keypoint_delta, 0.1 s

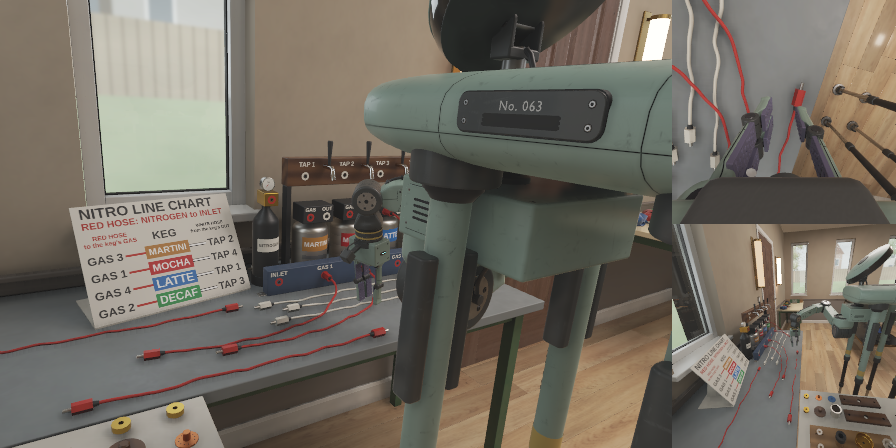R 105 428 981, 10 99 10, 68 0 -73, 29. Base. Camera 1271, 1 25 97, 100 -5 0

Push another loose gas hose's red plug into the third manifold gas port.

R510523487512499499497499487 B500500500
